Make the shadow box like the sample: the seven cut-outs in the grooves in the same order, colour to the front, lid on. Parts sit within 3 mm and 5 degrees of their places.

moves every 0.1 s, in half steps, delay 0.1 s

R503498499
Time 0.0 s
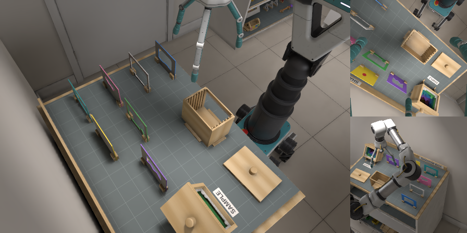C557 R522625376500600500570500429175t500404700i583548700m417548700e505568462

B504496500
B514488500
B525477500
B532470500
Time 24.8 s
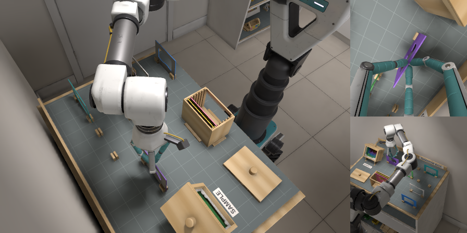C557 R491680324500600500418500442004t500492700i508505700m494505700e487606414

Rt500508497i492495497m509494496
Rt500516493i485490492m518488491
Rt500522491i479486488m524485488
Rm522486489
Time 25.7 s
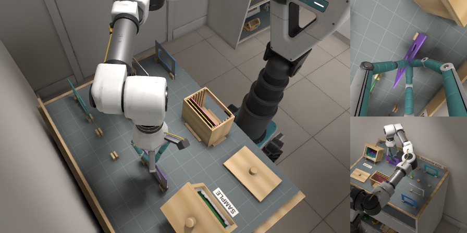C557 R491679324500600500418500442000t500494699i504504699m496504699e487606414

R510410510
R521390519
R537384538t500519493i481485489m520485489
R554392555e490444542
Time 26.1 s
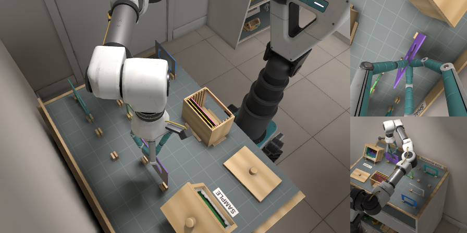C557 R492664326500600500419500442000t500494699i504504699m496504699e488597416

R568412574e484450555
R579432586
R587452595
R592468598
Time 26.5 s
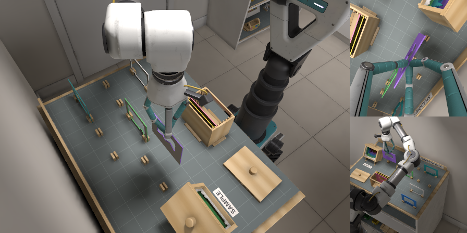C557 R501651336499600499419499442000t500494699i505503699m496504699e485591423

R594480599i481484489m519484489
R596488601
R594496597e486490551
R587506592
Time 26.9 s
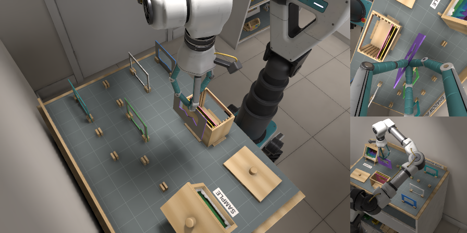C557 R516647353499600499419499442000t500493699i505503699m496503699e482588434

R571512574
R549520551
R529520528
hold
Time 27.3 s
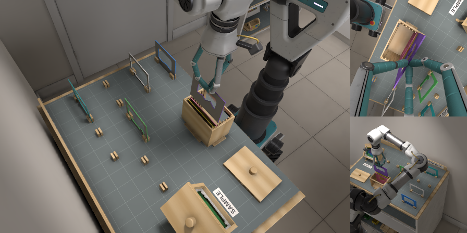C557 R529648366499600499418499442000t500493699i505503699m496503699e481587440

hold
Ri482483489m519483490
hold
hold
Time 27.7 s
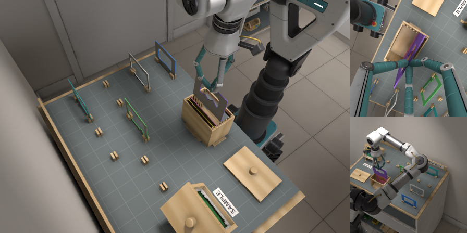C557 R530650368500600500418500442000t500493699i505503699m496503699e480588440

hold
R501504498503504499500
R499510497506506499500
R499516497
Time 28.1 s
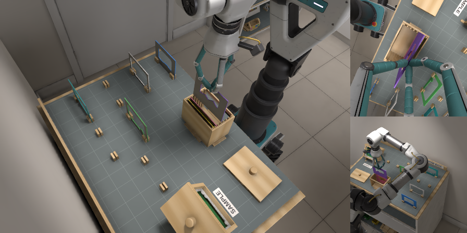C557 R530651368500600500418500443000t500493699i505502699m497503699e480588440

R501522498t500520492m517483490
R504534501
R503548502
R503568502
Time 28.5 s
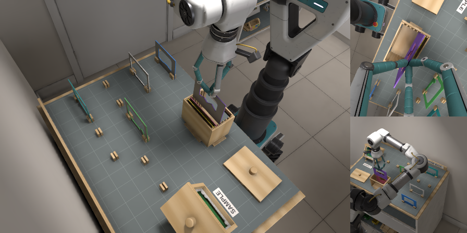C557 R530655368501600502417502444000t500493699i505502699m496502699e480590439

R503584499e489540502
R504592501e490544500
R504586501e492538502
R503560499
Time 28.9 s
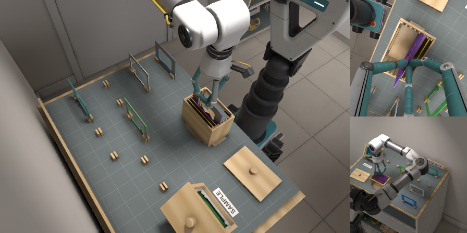C557 R530669368500600502417502444000t500493699i505502699m496502699e478596438

R503530499
Ri483483489m516483490
hold
hold
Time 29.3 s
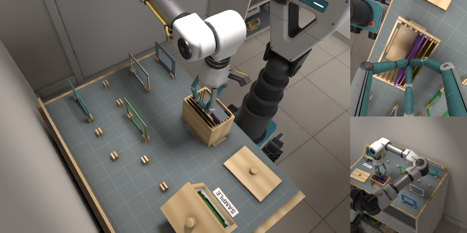C557 R530675368500600502417502444000t500493699i505502698m496502699e478599438

R503502499t500515494i487487493m512487493
R503506499t500505498i496496498m504496498
Rt500499500i501500500m500501500
Rt500499500i501501500m499501500
R502496501t500499500i501501500m498501500
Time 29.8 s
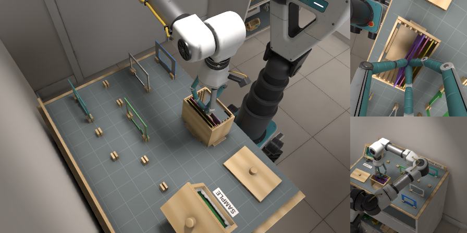C557 R530676368501600502417502444001t500491700i506503699m496503699e478600438

R502490501t500499500i502501500
R501474503t500495500i505502500m494503500
R498462510t500494499i506503500m493503500
R484456540t500496499
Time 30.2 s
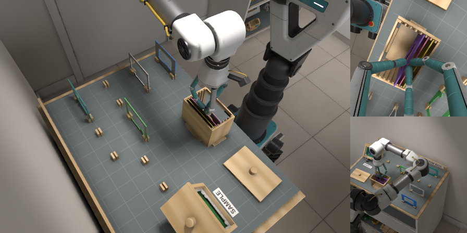C557 R530675368501600502417502444007t500488700i509505699m493505699e478599438

R469462573t500499500
R455476600499500502500
R447488614i500501500e482510641
R445496618499498502500e490514651
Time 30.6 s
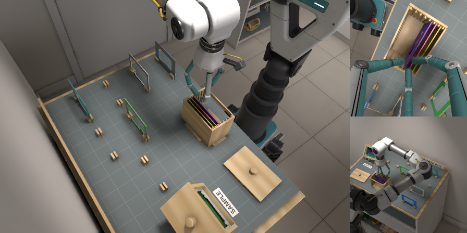C557 R525669377500600502417501444017t500484699i513507699m487507699e476598450

R445498618
R445500618
R445500618
R445500618500498500500
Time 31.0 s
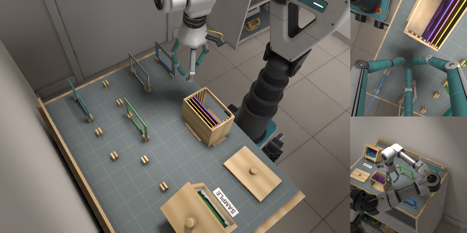C557 R515669397500600500418500443017t500485699i513508699m487507699e475601475

R447502619
R445504618
R447508614
R452526603502498501500
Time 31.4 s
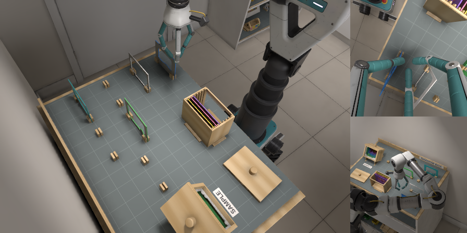C557 R504669419500600500418500443017t500485699i513508699m487507699e483609507

R461544587
R476554556
R488550528
R498534506
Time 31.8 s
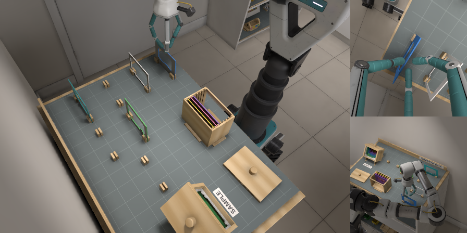C557 R497677433500600500418500442017t500485699i513508699m487507699e492614521

R503516500
hold
hold
hold
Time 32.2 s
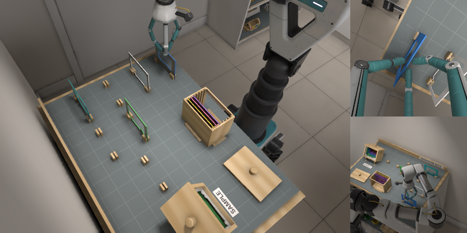C557 R497680434500600500419500442017t500485699i513508699m487507699e492614521

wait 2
Rt500503500i499499500m502499500
Rt500505500i497498500m504498500
R502498497t500505500
Rt500505500i497498500m504498500
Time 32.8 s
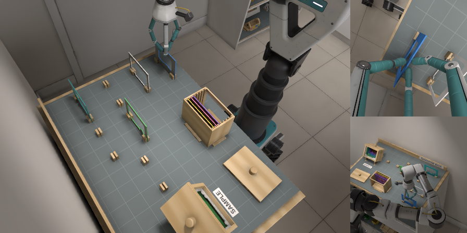C557 R497680434500600500419500442011t500488699i511506699m490506699e492614521

Rt500505500i497498500m504498500
Rt500505500i497498500m504498500
Rt500500499i496498500m499500500
Rt500499500i496497500
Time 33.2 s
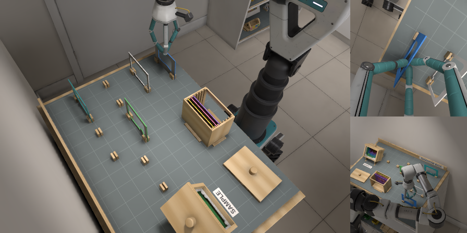C557 R497680433500600500418500442004t500492700i508505699m493505700e491614521

Ri496497500
Rt500506498i497497498m506496498
Rt500514495i489493494m515491494
Rt500520492i481488490m522487490
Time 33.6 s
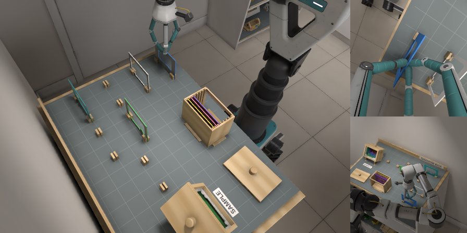C557 R497680433500600500419500442002t500492699i505504699m494504699e491614521

Rt500520492i479486489m521486490
R504496501
R503492499i480485489m520486490
R503484499
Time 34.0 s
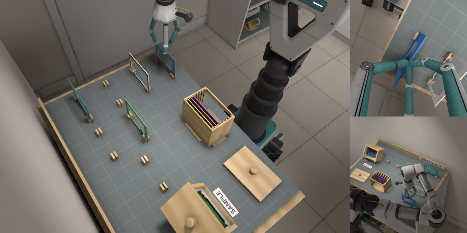C557 R497680433500600500419500442000t500494699i504504699m496504699e492614521

R503472499m519485489
R504448498
R506420495
R513396482e487472476
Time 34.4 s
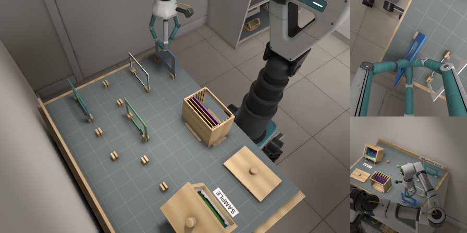C557 R497675433500600500418500442000t500494699i504504699m496504698e491614521

R522384464e473458452
R536388437
R548404417
R559424397
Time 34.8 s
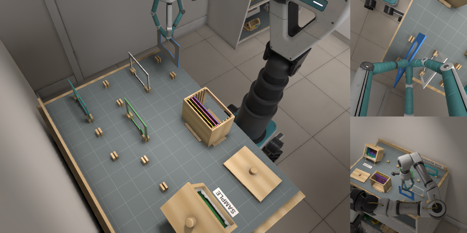C557 R502655425500600500418500442000t500494699i504503699m496503698e484605508

R565444389i481484489m518484490e457442373
R569462383e466444367
R570476378e476446366
R571486377498500499500
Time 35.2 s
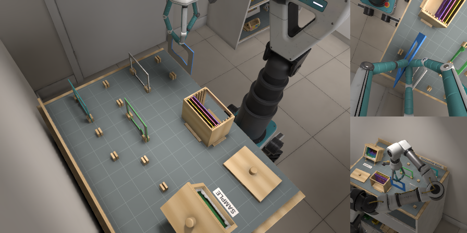C557 R511648408500600501419500442000t500494699i504503698m496503698e478597490

R571492377
R571496377
R570498378e510474366
R565504385e519476374
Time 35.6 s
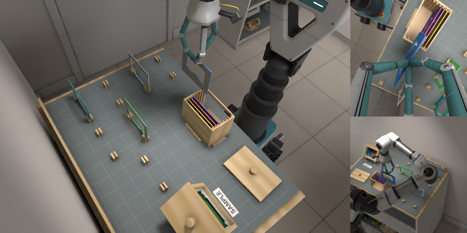C557 R522646387500600501418500442000t500494699i504503698m496503698e477589464

R559508397i482484490m518483490
R545516424
R530522453
R516518477
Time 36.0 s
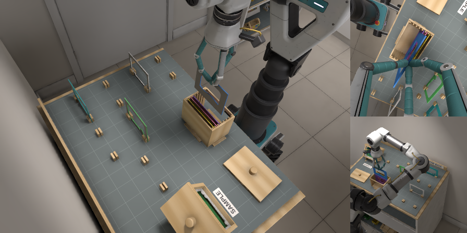C557 R531648371500600501418500442000t500493699i504503698m496503698e480585443

hold
hold
hold
R503502502i483484490m517483490
R503508502502500501500
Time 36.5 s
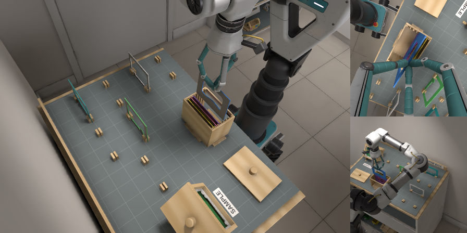C557 R532650369500600500418500442000t500493699i504503698m496503698e481586440

R503516502
R504522501
R503534499
R503546499
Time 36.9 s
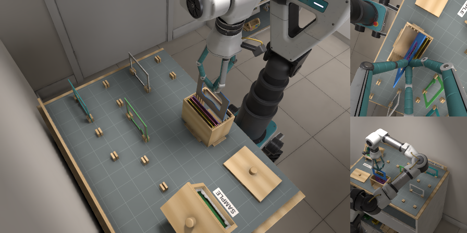C557 R532653369500600501418500442000t500493699i504503698m496503698e480587440

R503568499
R504584501m516482490e491536499
R504592501
R503586499
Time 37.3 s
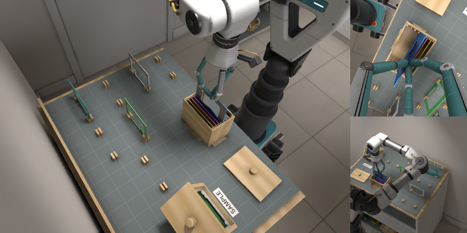C557 R532663369500600501418500442000t500493699i504503698m496503698e479592439

R503560499
hold
hold
R504498501i484484490m515482490
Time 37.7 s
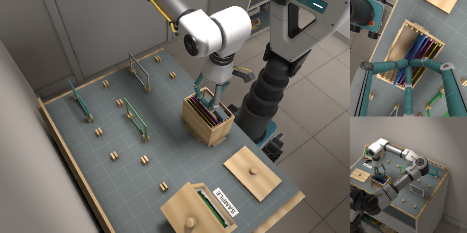C557 R532675369500600501419500442000t500493699i504503698m496502698e478597438

hold
hold
R503502499t500510496i492492496m508491496
R503506499t500501500i500500501m500500501
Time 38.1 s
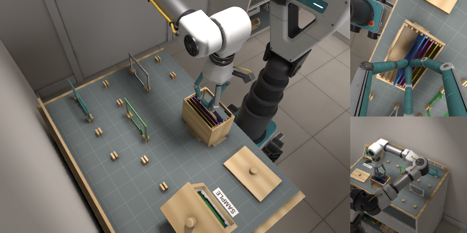C557 R532675369500600501418500442000t500493699i504503698m496502698e478598438

Rt500499500i501501500m499501500
Rt500499500i501501500m499501500
R504496501t500498499i502500499m498500499
R502490501t500498499i502501499m498501499
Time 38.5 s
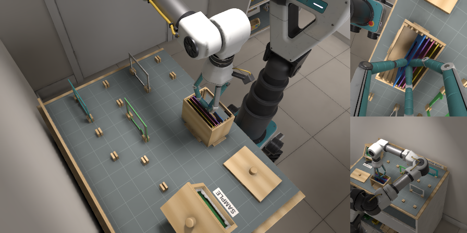C557 R532676369500600501418500442003t500490699i506504699m494504699e478598438

R499472502t500494500i507503500m493503500
R489456502t500495501m493503501
R454452507m495502501
R414462511
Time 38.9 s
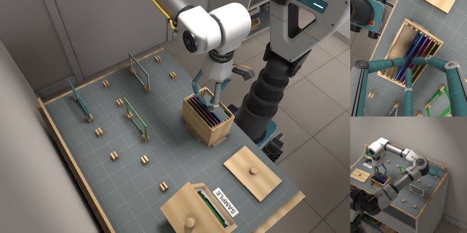C557 R531671369500600501418500442016t500485699i512507699m487507699e478597439

R381478517e481506587
R364490520
R361496521
R361500521
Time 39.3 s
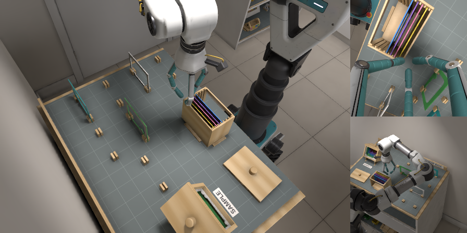C557 R508668373500600501418501442017t500484700i513507699m487507699e475598454

R360500519
R360500519
R361500518e498508545
R361500518
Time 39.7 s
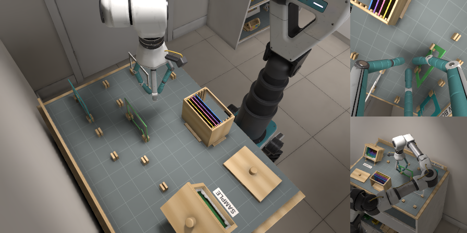C557 R487668375500600501418501442017t500484700i513507699m487507699e474600462

R361500518499500502500
R361500521
R361502521
R361500521
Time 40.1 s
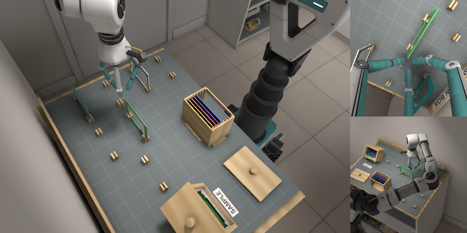C557 R463669378501600500419501442017t500484700i513507699m487507699e474602466

R361502518
R364506517
R374522517
R391540517
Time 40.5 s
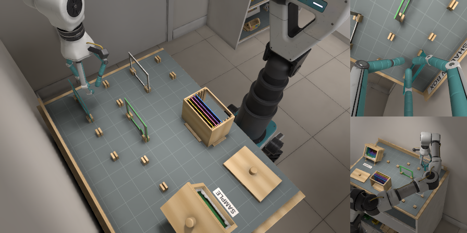C557 R440670382501600500419501442017t500484700i513507699m487507699e474603464

R426554512
R461554507
R491536503
R503516499
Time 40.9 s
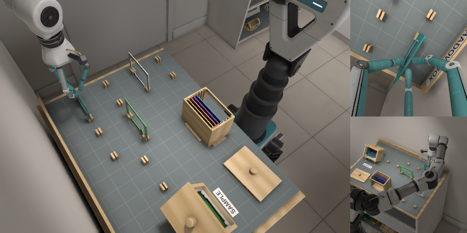C557 R427679384501600501419501442017t500484700i513507699m487507699e473607460

hold
hold
hold
Rt500503500i499499501m502499501
Rt500506500i497498501m504498501
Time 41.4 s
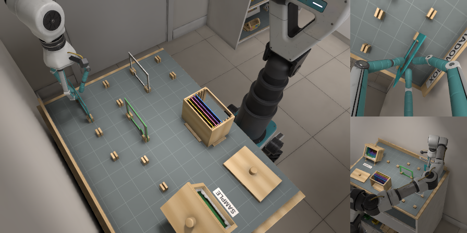C557 R427680383500600500419500442017t500484700i513507699m487507699e473608460

Ri496498500m504498500
Rt500506500i495497500m506497500
R503498499t500506500i495497500m506497500
Rt500506500i495498500
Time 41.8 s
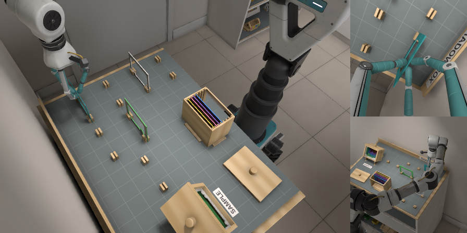C557 R427680383500600500419500442007t500491700i509505700m491505700e473608460

Rt500503499i497498499m503498499
Rt500509496i490493495m511492494
Rt500516492i482487490m519487489
Rt500520491i478485488m523484487
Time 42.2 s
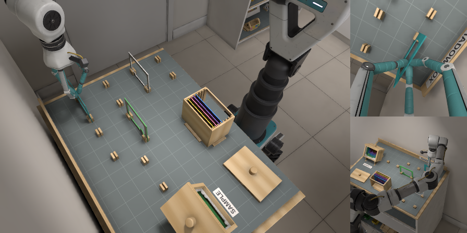C557 R427680383500600500419500442001t500493700i506505700m495505700e473608460

hold
R504494501m521485489
R503492499i480485489
R503484499m520484489
R503472499
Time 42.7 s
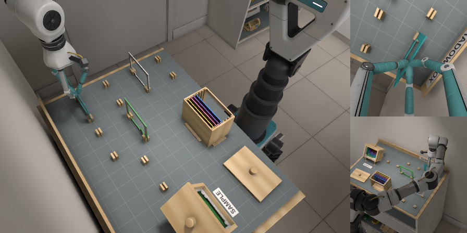C557 R427680383500600500418500442000t500494699i505504699m496504699e473608460

R506446499
R510420500e505464496
R524394497
R544382496
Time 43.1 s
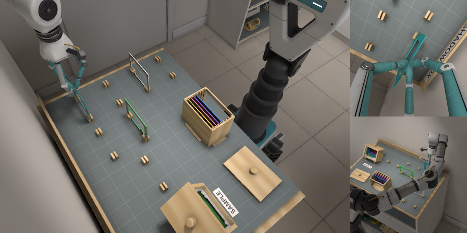C557 R427671383500600500419500442000t500494699i505504699m496504699e473605460

R572386491i481484489m520483489
R597402490
R616424488
R628444487
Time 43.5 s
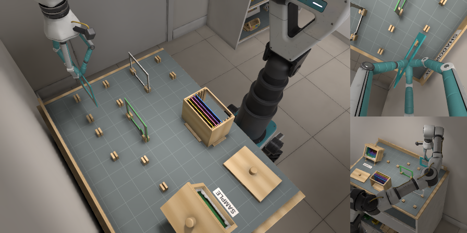C557 R439653382499600500419500442000t500494699i505503698m497504699e475597462

R635462484
R640474485
R642484484m519483489e503490507
R642490484e503488499
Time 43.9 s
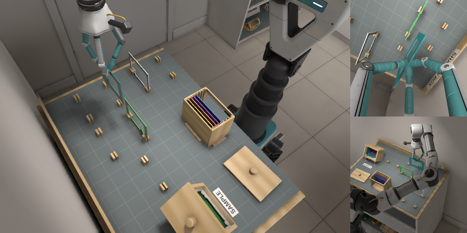C557 R461647379499600500419499442000t500494699i505503698m497503699e475594465

R642496484e503488492
R643498483i482483490m518483489
R643498483
R642498484
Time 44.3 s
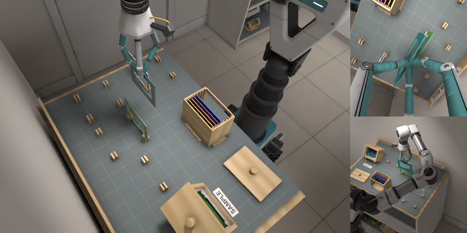C557 R484647377499600500418499442000t500494699i505503698m496503699e476591463

R642498484
R642498484e509480455
R643498483
R641498483
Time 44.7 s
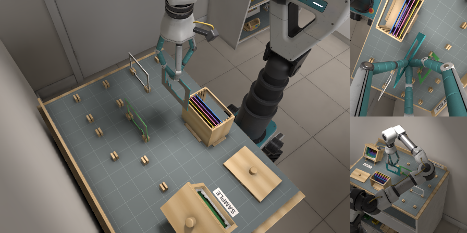C557 R508647374499600500419499442000t500493699i505503698m496503699e477589456

R634502486
R618508487i483484490m517482490
R589516491
R558522494
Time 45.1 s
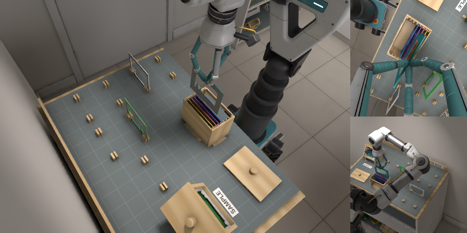C557 R531648371499600500419500442000t500493699i505503698m496503699e481584443

R531518497
hold
R504502501498500499500
hold
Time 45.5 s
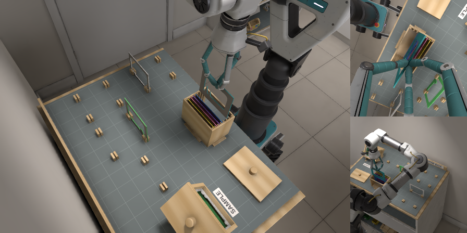C557 R535650371500600500418500442000t500493699i505503698m496503699e481585440

hold
hold
hold
R503502499
R503508499502502501500i484483490m516482490e499502502
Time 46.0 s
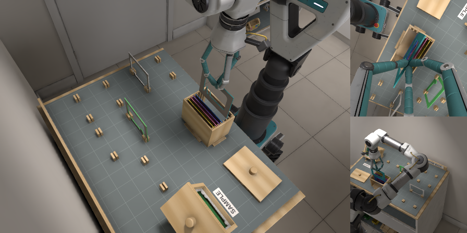C557 R534651371500600500418500442000t500493699i505503698m496503699e481585441

R503516499e499502502
R503522499
R504532501
R504546501
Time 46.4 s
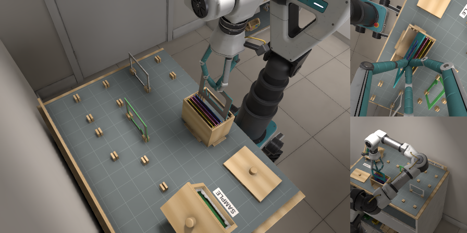C557 R534654371500600500418500443000t500493699i505502698m496502699e481586440

R503568499
R503586499
R503594499e488546496
R504586501t500521491i485484491m515482490e490542498
